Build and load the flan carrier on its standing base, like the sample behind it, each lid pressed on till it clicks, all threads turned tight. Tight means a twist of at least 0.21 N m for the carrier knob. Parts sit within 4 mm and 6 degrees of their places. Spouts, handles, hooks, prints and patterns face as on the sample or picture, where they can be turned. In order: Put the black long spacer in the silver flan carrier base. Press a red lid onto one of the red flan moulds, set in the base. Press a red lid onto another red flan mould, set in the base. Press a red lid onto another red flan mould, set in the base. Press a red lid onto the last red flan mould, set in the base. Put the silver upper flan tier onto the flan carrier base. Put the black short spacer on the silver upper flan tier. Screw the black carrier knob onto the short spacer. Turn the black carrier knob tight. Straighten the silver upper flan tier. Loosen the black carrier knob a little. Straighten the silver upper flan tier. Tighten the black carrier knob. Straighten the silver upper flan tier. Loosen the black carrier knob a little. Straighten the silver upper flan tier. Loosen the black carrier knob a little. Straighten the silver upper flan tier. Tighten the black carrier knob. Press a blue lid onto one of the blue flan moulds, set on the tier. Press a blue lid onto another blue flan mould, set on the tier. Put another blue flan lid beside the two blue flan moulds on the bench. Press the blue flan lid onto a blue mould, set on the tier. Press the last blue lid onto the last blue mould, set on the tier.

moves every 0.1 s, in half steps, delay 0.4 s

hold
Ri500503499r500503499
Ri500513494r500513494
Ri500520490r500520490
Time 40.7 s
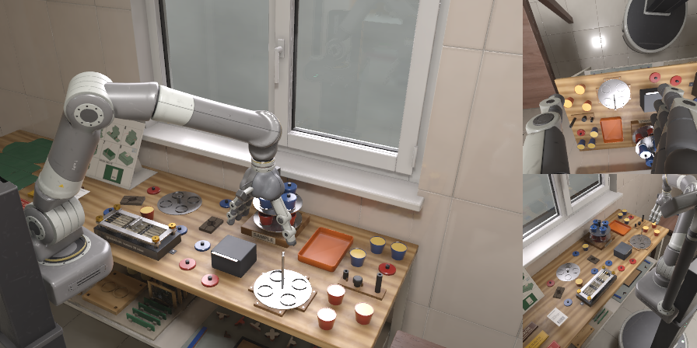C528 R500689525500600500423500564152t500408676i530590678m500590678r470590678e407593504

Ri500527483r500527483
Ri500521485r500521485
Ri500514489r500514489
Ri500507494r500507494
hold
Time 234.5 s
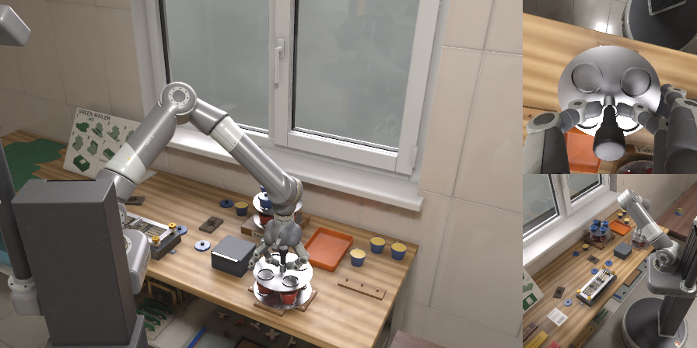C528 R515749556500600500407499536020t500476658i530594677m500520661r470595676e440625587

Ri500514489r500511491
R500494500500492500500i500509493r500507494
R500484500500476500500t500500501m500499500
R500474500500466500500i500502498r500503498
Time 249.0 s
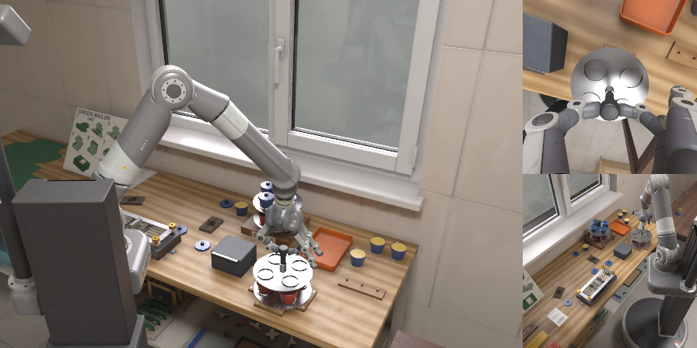C528 R516736556500600500598500481023t500476657i530607671m500522659r470600674e443600546

Rt500506498m500489496
Rt500499500m500500501r500501500
Rt500498500m500501500
Rt500497499m500502499
Rt500496500m500502499
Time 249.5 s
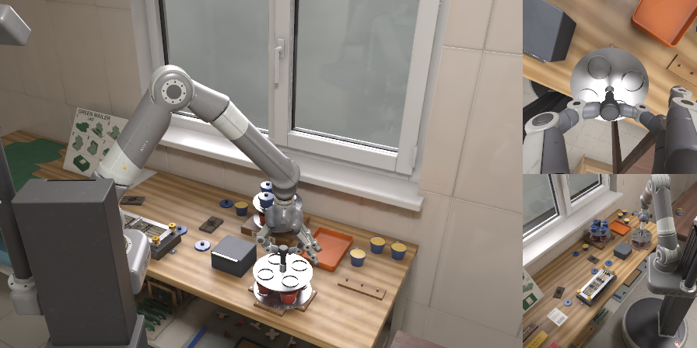C528 R516736556500600500600500491023t500475657i530607671m500522660r470598675e443599545

Rt500495500i500508494m500504499r500511493
Rt500497501i500507495m500504500r500513492
R500500500i500513490r500514491
Rm500501500r500513490
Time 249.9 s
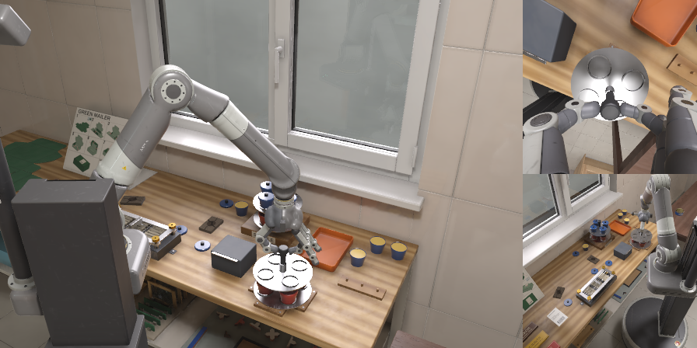C528 R515735556500600500600500490029t500473657i530607671m500526660r470599675e443599545

R500502500i500506495r500511491
R502518499i500505495r500509492
R503534500i500505496r500506495
R503548500i500505496
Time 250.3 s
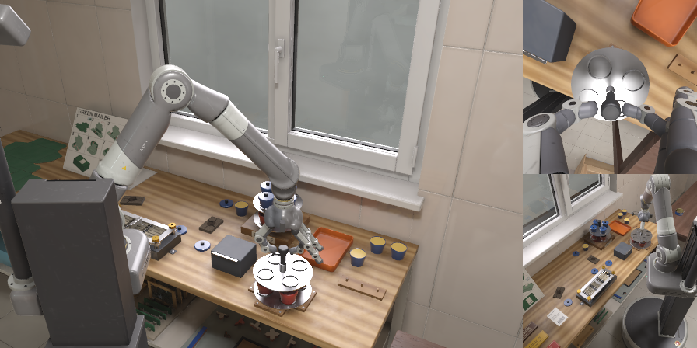C528 R515735556500600500600500490037t500469658i530616664m500529660r470613667e443599545

R500552500i500503497
R498542501i500504496
R498526501
R499512498
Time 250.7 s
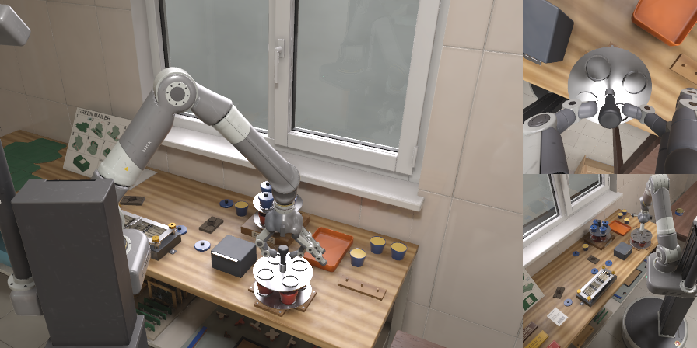C528 R516741556500600500600500490037t500469658i530620662m500529660r470624657e446601546

hold
R500498500
hold
hold
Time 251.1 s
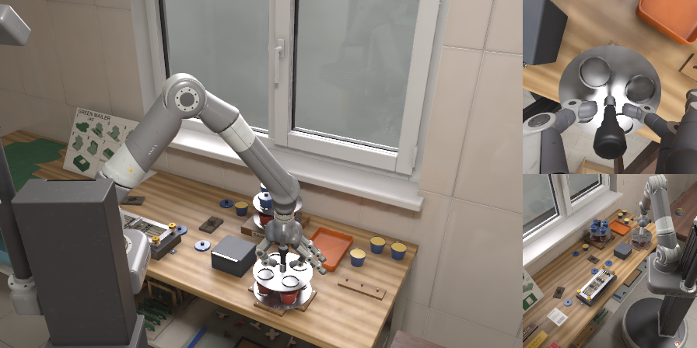C528 R516749556500600500600500490037t500469658i530624657m500529660r470625657e450605548

R500500500
Rt500505500m500495500
hold
Rm500495500
Rt500503500m500495500
Rm500495500
Rt500503500m500495500
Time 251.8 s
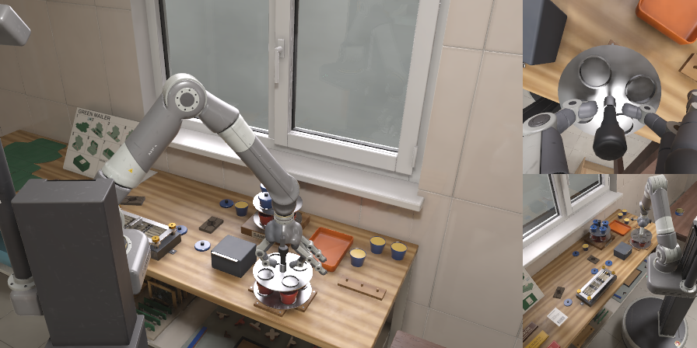C528 R516749556500600500600500490035t500470658i530625657m500528660r470625657e451605548

Rt500503500m500495500
Rt500504500m500495500
Rt500504500m500501500
Rt500504500m500501500
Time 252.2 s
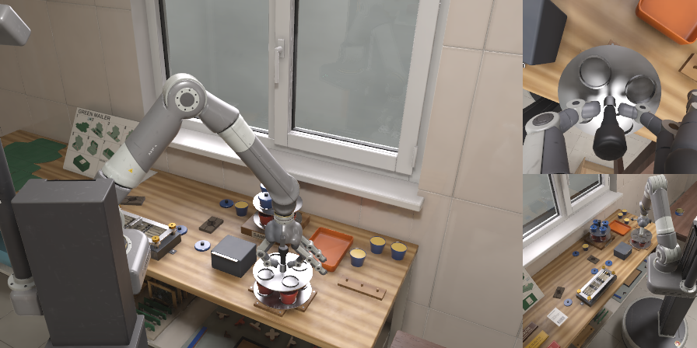C528 R516749556500600500600500490024t500474658i530625657m500522660r470625657e451605548

Rt500505497i500497503m500489495r500497502
Rt500510493i500493506m500478488r500493506
Rt500515490i500493506m500472482r500493506
Ri500492506m500474483r500492506
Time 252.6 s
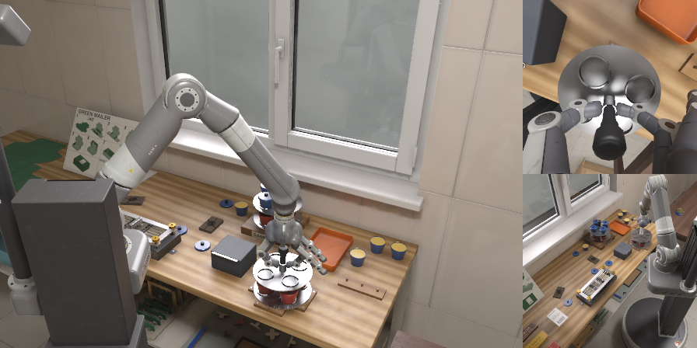C528 R516749556500600500600500490018t500477659i530625657m500518660r470625657e451605548

Rt500516491i500492506m500473483r500492506
R497496500i500492506r500492506
R500494500i500492505r500492505
Ri500492505r500492505
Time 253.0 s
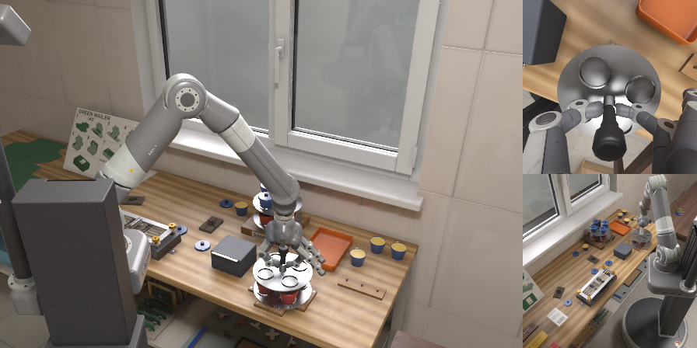C528 R516749556500600500600500490014t500479657i530619662m500517659r470619662e451606548

Ri500492505r500492505
Ri500492505r500492505
hold
hold
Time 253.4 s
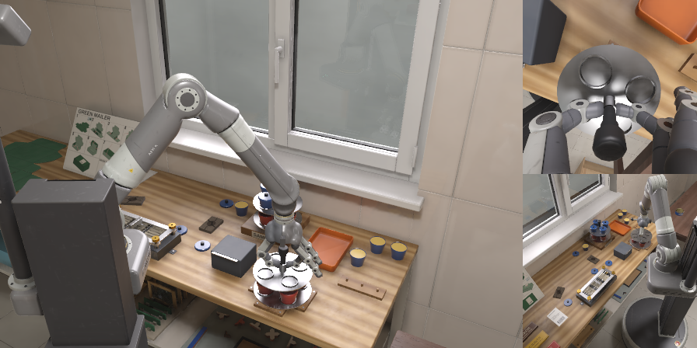C528 R516749556500600500600500490013t500480658i530610668m500517660r470609669e450605548

hold
hold
R497498500
R497500500
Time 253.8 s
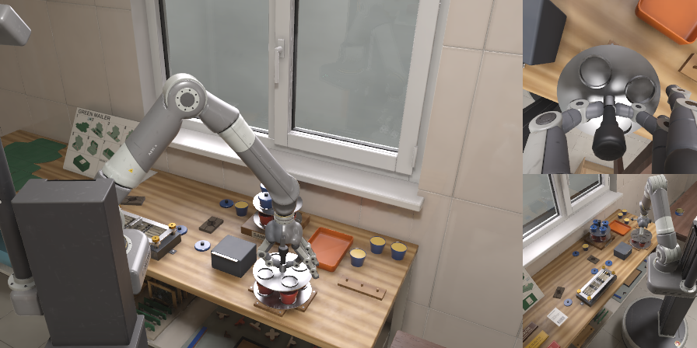C528 R516749556500600500600500490013t500480658i530600674m500516660r470600674e451605548

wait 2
Rt500508496m500485493
Rt500500501m500499500
Rt500498500m500501500
R500500500t500497500m500502500
Rt500496499m500502499
Rt500492500i500507496m500508499r500507496
Rt500491500i500515491m500512500r500514491
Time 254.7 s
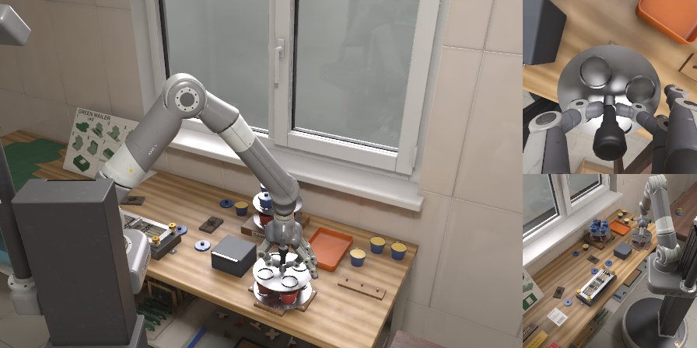C528 R516749556500600500600500490015t500479658i530599675m500517660r470599675e450605548

Rt500494500i500515490m500508500r500519487
R500500500500502500500i500512491r500515490
Ri500510492r500512491
Ri500510492r500507494
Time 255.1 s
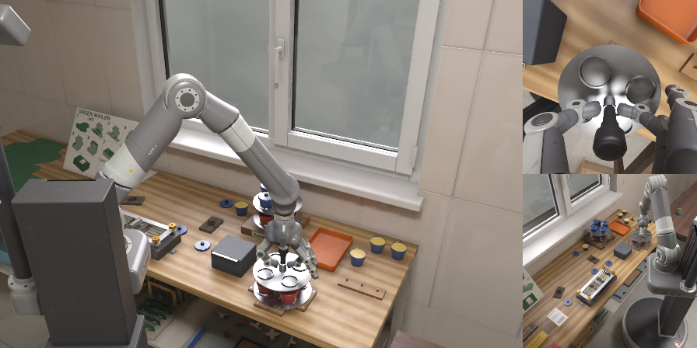C528 R516749556500600500600500490027t500473658i530603673m500523660r470602673e451606548

Rr500504496
R500494500
R500484500
R500474500i500501499r500501499
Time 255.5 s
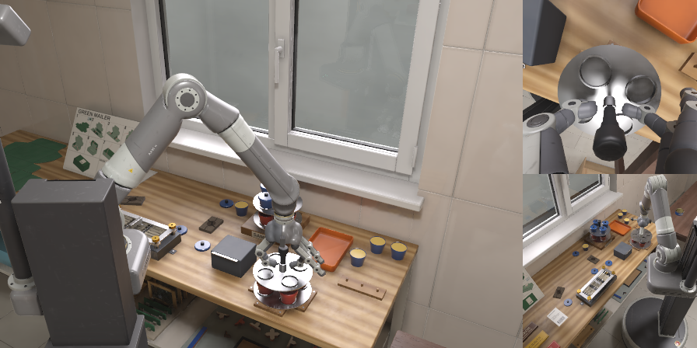C528 R516749556500600500599500489037t500468657i530619661m500529660r470621660e451606548

R500468500
R498464501
R500462500
R499468498
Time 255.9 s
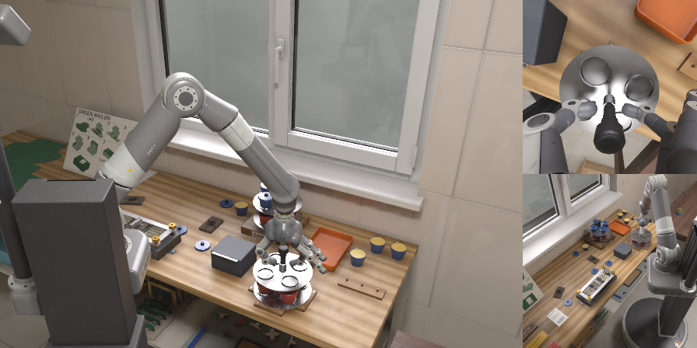C528 R516747556500600500599500489037t500468658i530624658m500529660r470624657e450605548

R500472500
R500480500
hold
hold
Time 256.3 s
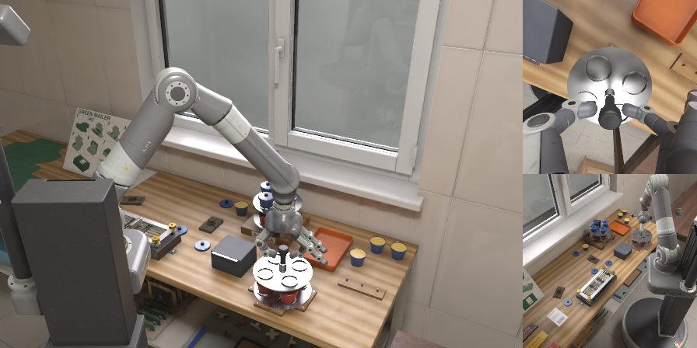C528 R516739556500600500599500489037t500468658i530625657m500529660r470624657e445601547

hold
Rt500505500m500495500
hold
Rt500505500m500495500
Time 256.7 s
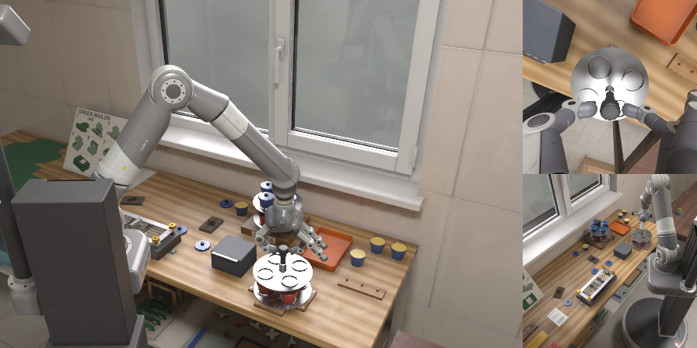C528 R516735556500600500599500489037t500468658i530625657m500529660r470624657e443599546

Rt500503500m500495500
Rt500503500m500501500
Rt500502498i500499501m500493497r500499501
Rt500510494i500495504m500479489r500495504
Rt500518489i500493506m500467479r500493506
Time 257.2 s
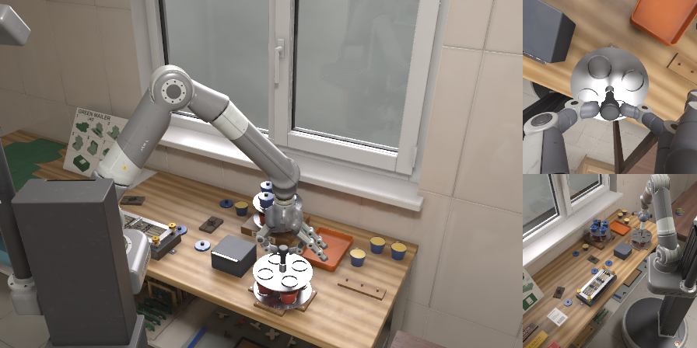C528 R516735556500600500599500489029t500473658i530625657m500525660r470624657e443600546

R500498500500522500500t500520488i500493506m500466477r500492506
R498498501500562500500t500522488i500492506m500465477r500492506
R498498501500592500500i500492506m500466478r500492506
R500498500500600500500i500492506r500492505e491504526
R500498500500600500500i500492505r500492505
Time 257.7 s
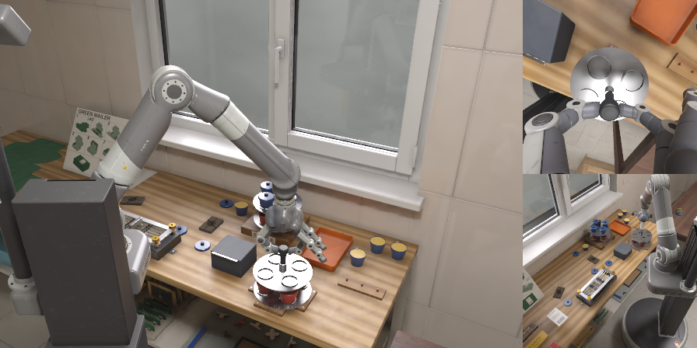C528 R516736556500600500599500487023t500475657i530620661m500522659r470619661e443600546

R500498500500600500500i500492505r500492505
R500498500500600500500r500492505
R500498500500600500500i500494503r500492504
R500498500500600500500r500491504
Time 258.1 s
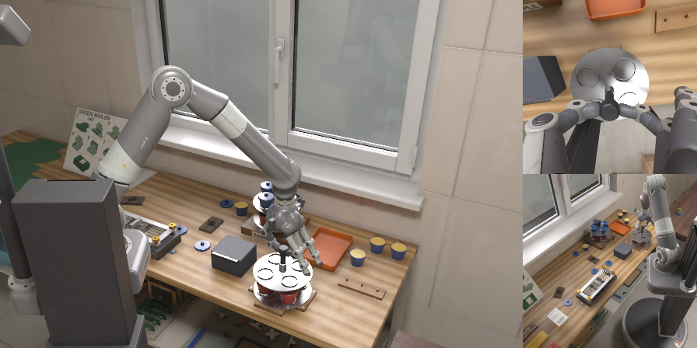C528 R516736556500600500569500428023t500475657i530611668m500522659r470609668e442601551

R500498500500600500500
R500498500500600500500i500496502r500496502
R500498500498600501500e490518538
R502498499498600501500i500496502
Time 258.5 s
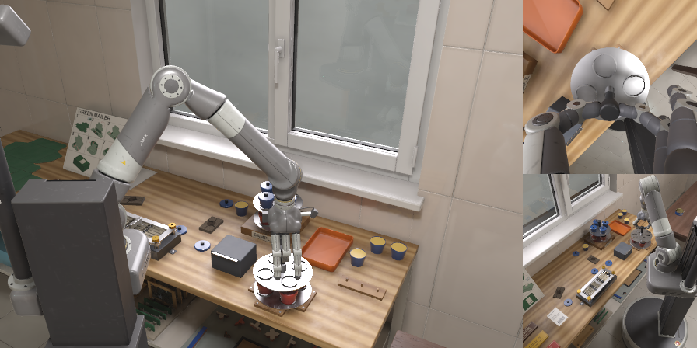C528 R516736556500600500499500400023t500475657i530602673m500522659r470600674e440603559

R502498499500600500500
R500498500499600498500
R502498499500602500500
R502498499500580500500
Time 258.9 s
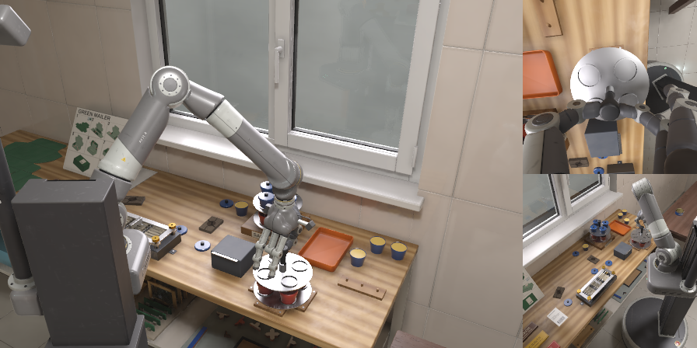C528 R516736556499600500430500428023t500475657i530598675m500522659r470595676e438607568

R500498497500538500500
hold
R500498497500504500500
hold
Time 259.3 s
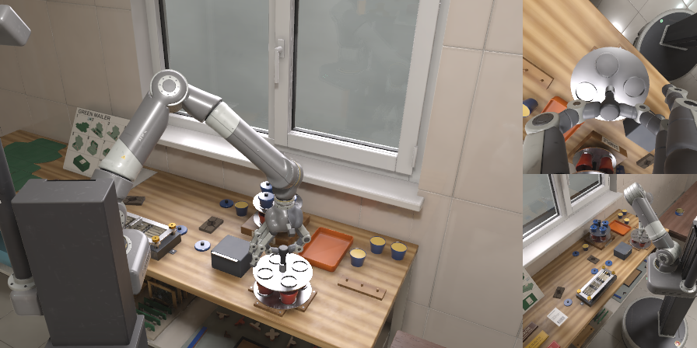C528 R516736556500600500400500494023t500476657i530596676m500522659r470594676e436613578

hold
Rt500511495m500480491
Rt500500499m500499500
Rt500499500m500501500
Rt500498500m500502500
Rt500497499m500502499
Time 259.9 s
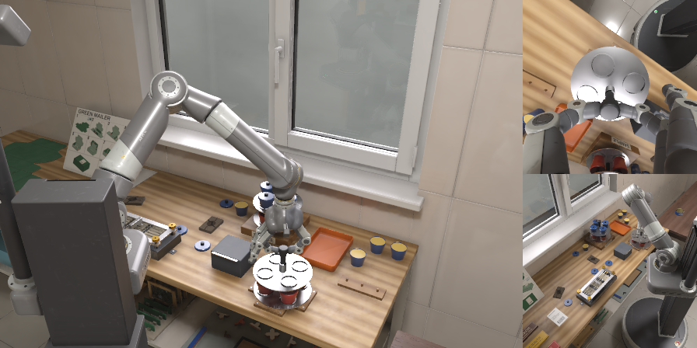C528 R516736556500600500400500502023t500476657i530596676m500522659r470594676e435615580

Rt500494500i500508496m500504499r500509496
Ri500517490r500519490
Rt500497501i500520487r500520488
Ri500516489m500501501r500516489
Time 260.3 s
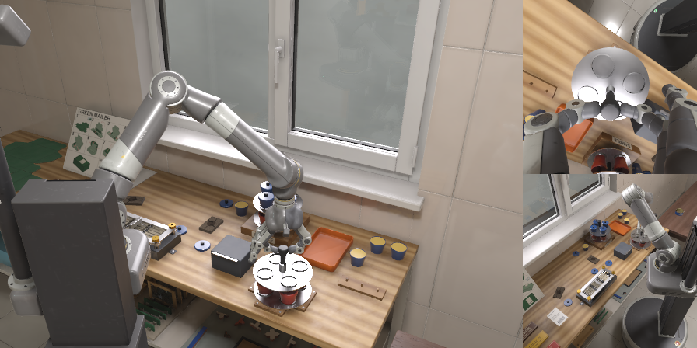C528 R516735556500600500400500503029t500473657i530596676m500525660r470594676e435615580

Ri500513490r500513490
R500500500500478500500r500509493
R500500500500438500500i500505496
R499500498500410500500i500503498r500503498
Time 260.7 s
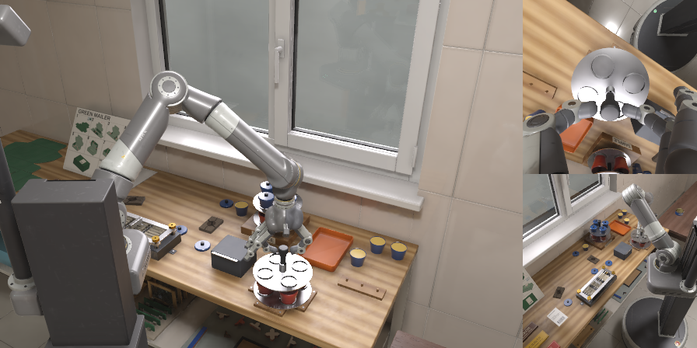C528 R516735556500600500400500504037t500468658i530613666m500529659r470613666e435615580

R500498500500402500500e512466450
R500498500500424500500t500501500
R500498500500466500500
hold
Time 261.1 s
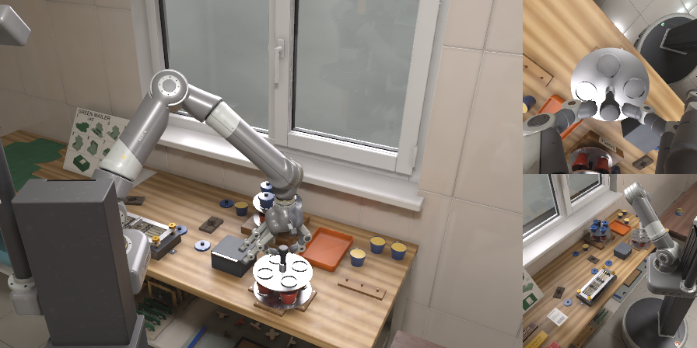C528 R516736556500600500404500473037t500468658i530624658m500529660r470624658e436613577

Ri500502498r500502498
R500500500
R500490500
R500472500500500500500
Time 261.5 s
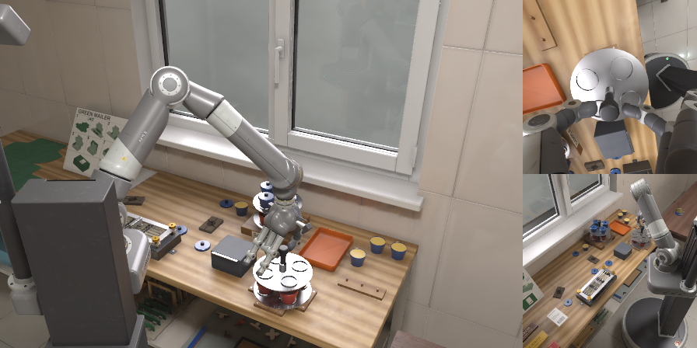C528 R516735556500600500425500434037t500469658i530623658m500529660r470623658e438608570

R490462510500496500500
R471464525500492500500
R448478544500488500500
R429496562500484500500
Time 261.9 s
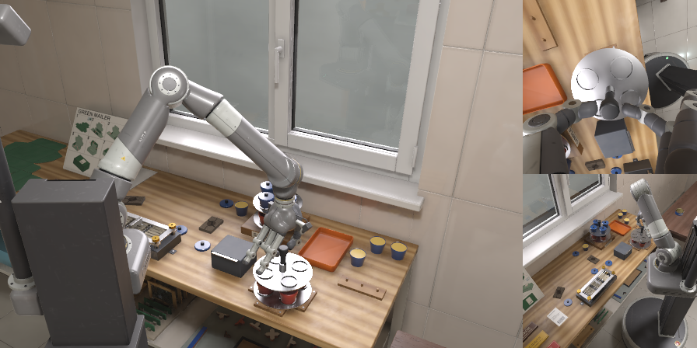C528 R516734556500600500424500435037t500469658i530623659m500529660r470623659e437607570

R420506568500484500500
R418510572498484501500
R418514572498482501500
R417514570501482502500
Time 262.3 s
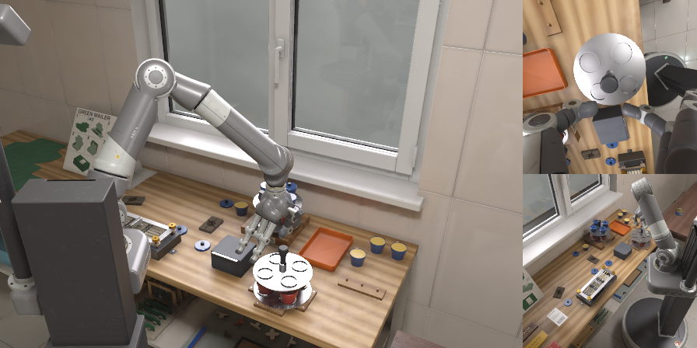C528 R508728563500600500429500429037t500469658i530623659m500529660r470623659e429602569

R417512570501482502500e456488496
R420512571500482500500e457490498
R418514572500482500500
R418516572501484502500
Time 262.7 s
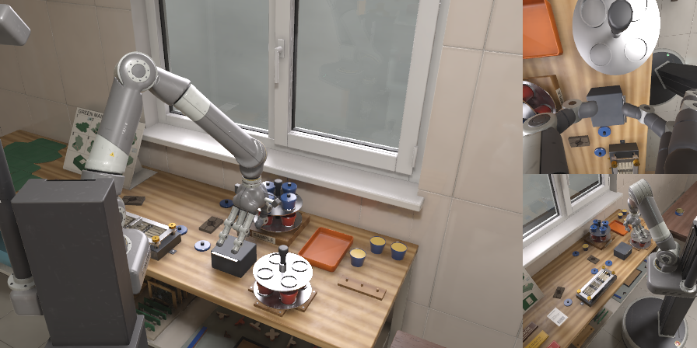C528 R490730579500600500439500420037t500469658i530623659m500529660r470623659e416598570

R419520569501484502500
R420526568500482500500
R422536567500482500500
R427546563501482502500
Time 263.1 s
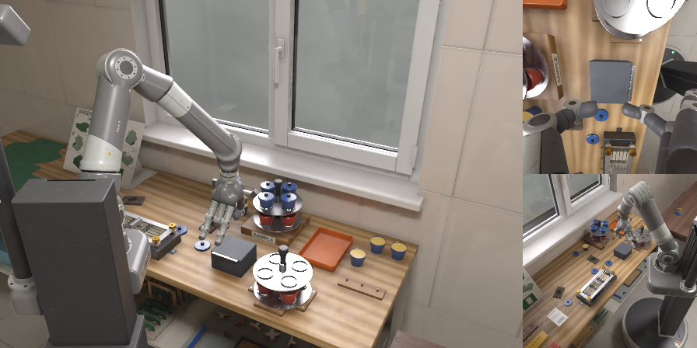C528 R472733595500600500451500413037t500469658i530623659m500529660r470623659e405596571

R438560555501484502500
R452574543501484502500
R468572527501486502500
R488554511502490499500
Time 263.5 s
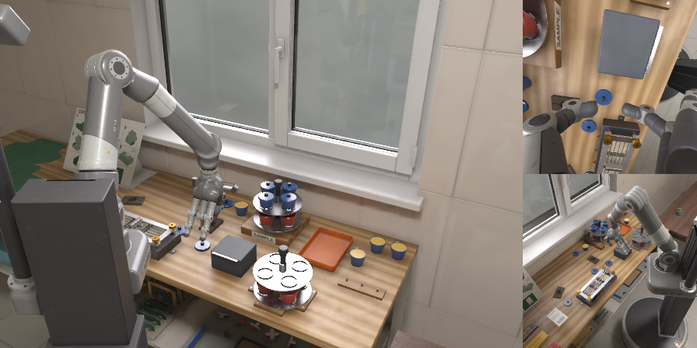C528 R454740610500600500462500407037t500469658i530623659m500529660r470623659e397598575

R498530501
hold
R500502500501500502500
hold
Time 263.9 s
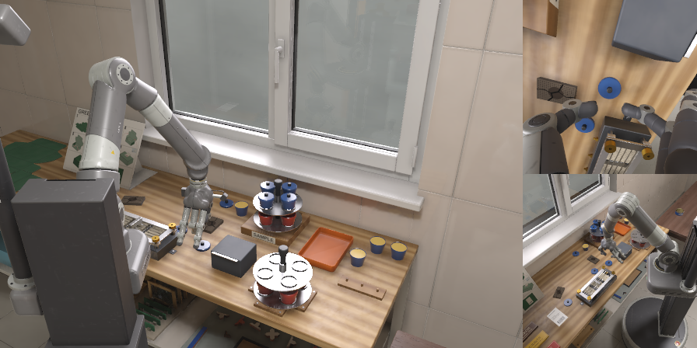C528 R445755618500600499473499404037t500469658i530623659m500529660r470623659e396606586

hold
R500514500t500505500i500502498m500495500r500502498
R500530500
R502544499m500495500
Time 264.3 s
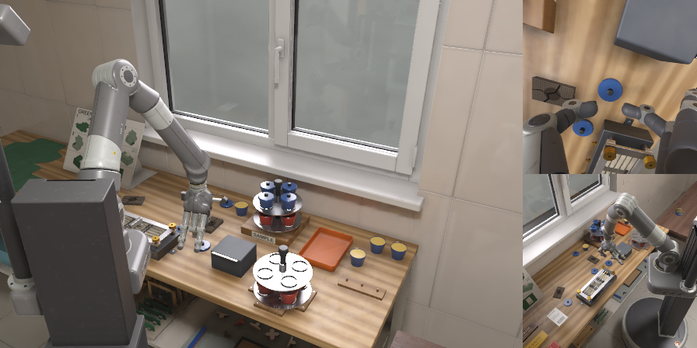C528 R445758618500600500474500403037t500469658i530623659m500529660r470623659e397607588

R502552499t500503500m500496500
R500546500t500499500m500499500
R500534500t500503498i500501499m500492497r500501499e522520514
R500524500t500502500i500503497m500499500r500503497e517512507
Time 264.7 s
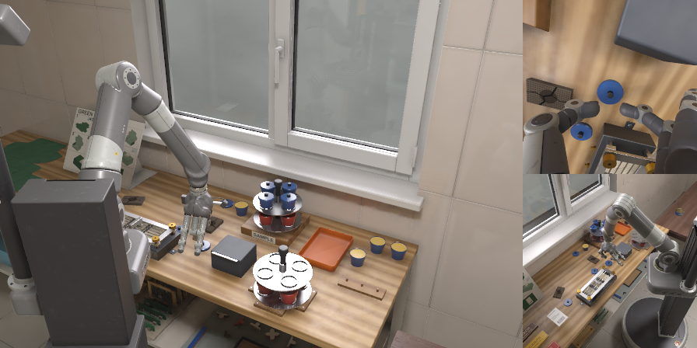C528 R445762618500600500474500403029t500473658i530622659m500525660r470622659e398609589

R500516500t500504498i500501499m500493497r500502498e512510506
R500508500t500501500i500504496m500503501r500505496e507504503
hold
Rt500499501m500505502r500503497
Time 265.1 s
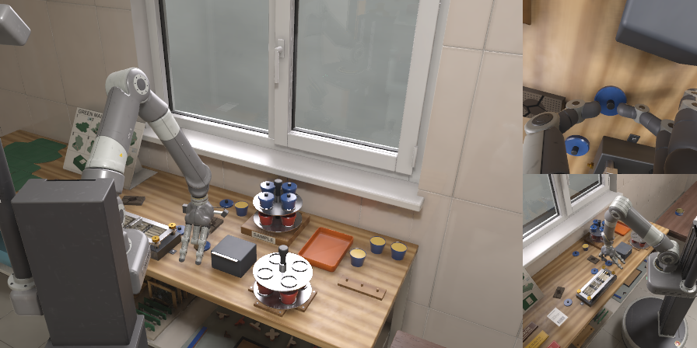C528 R445771618500600500474500403022t500474657i530622660m500520659r470621660e403615594

Ri500505496
Rt500503501i500503497m500497501
Rt500505501m500496501
Ri500501499
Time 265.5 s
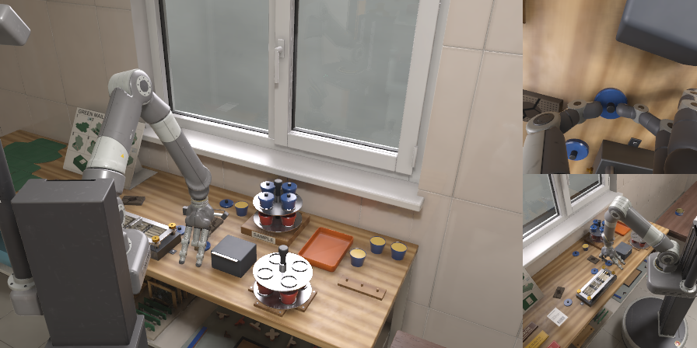C528 R445773618500600500474500403021t500476657i530621660m500521659r470624657e405617595

Rt500504500m500495500
Rt500503500m500495500
Rt500503500m500499500
Rt500504500m500501500
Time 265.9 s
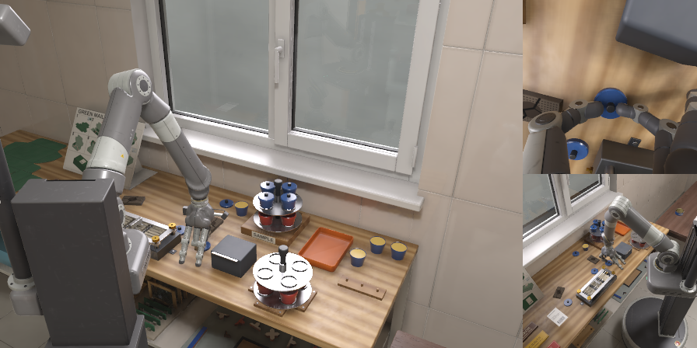C528 R445773618500600500474500403017t500479658i530624657m500519660r470624657e405616595

Rt500504500m500501500
Rt500504500
Rt500500499m500497499
Rt500501498i500495504m500492497r500495504
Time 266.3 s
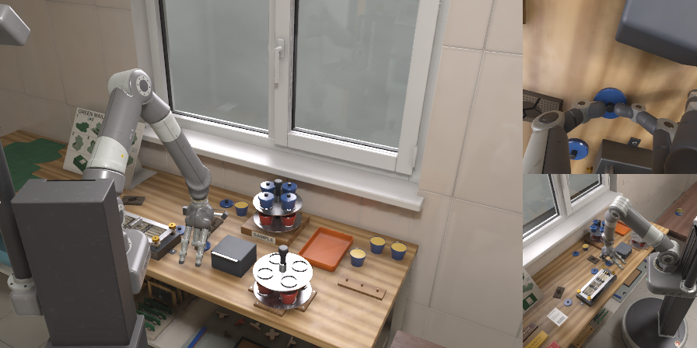C528 R445773618500600500474500403011t500482658i530625657m500517660r470624657e405616595

Rt500504496i500493506m500488494r500493506
R500500500i500493506m500489494r500492506
R500484500t500506497i500492506m500490495r500492506
R500462500i500492506r500492506
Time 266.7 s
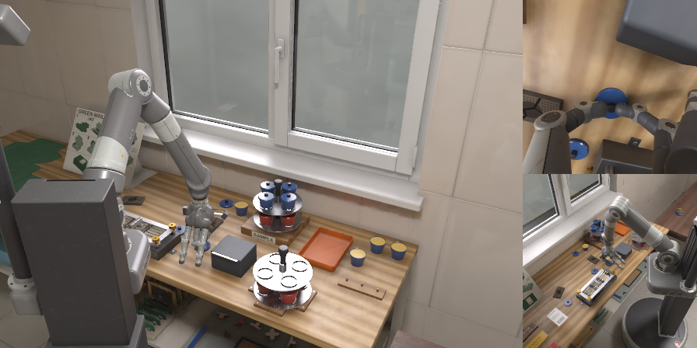C528 R445773618500600500474500403010t500484658i530625657m500518660r470624657e405616595

R499434498500496500500i500492506r500492505
R499412498500490500500i500492505r500492505
R502400499500478500500t500506497i500492505r500492505
R503398498498468501500i500492505r500492505
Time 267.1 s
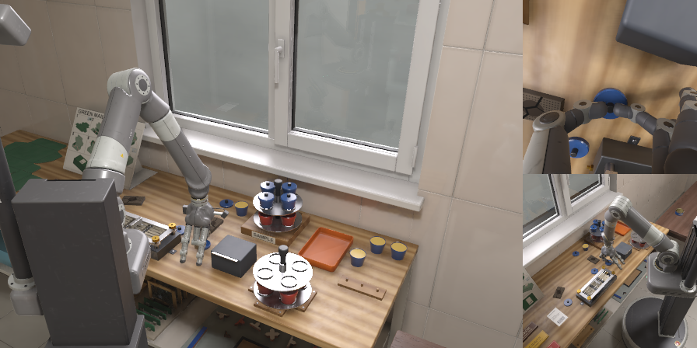C528 R445770618500600500475500403008t500484657i530615665m500515659r470615665e404616594

R505398494497466500500i500492504r500492505
R509398491499466498500r500492504
R512400486500464500500
R520402479498464501500i500495502
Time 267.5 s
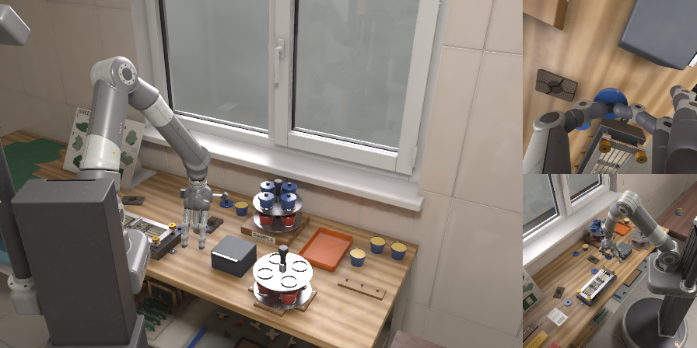C528 R445751617500600501486501401008t500484657i530606671m500515659r470605671e397605584

R533410467498464501500
R546418458498464501500
R559424469498464501500
R567428487497464500500
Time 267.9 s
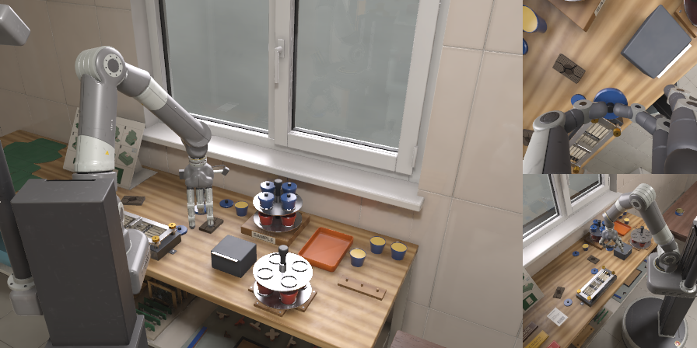C528 R447729615500600501513501401008t500484657i530598675m500515659r470596676e394593568

R569436515497466500500
R563450534500468500500
R551488535500472500500
R536522526500478500500
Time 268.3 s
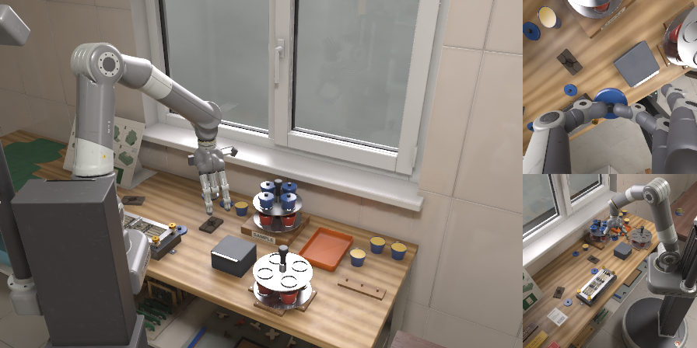C528 R458711608500600500539501408008t500484657i530595676m500515659r470596676e398586553

R518536515500484500500
R506532505500488500500
R500518500
R500504500502498499500
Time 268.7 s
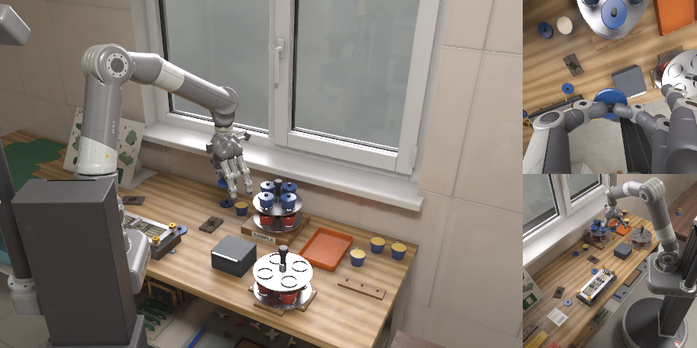C528 R470704614500600500559500419008t500484657i530595676m500515659r470596676e402589558

R499500498
hold
B500500499
B500500492
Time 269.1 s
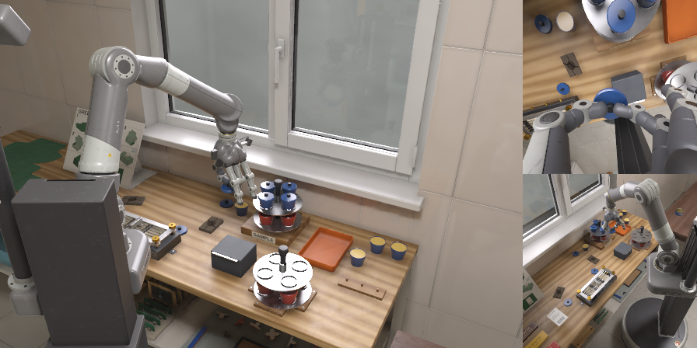C528 R472710615499600500565500424008t500484657i530595676m500515659r470596676e405591563

B500500479
B500500465
R503500498 B500500452
B500500441
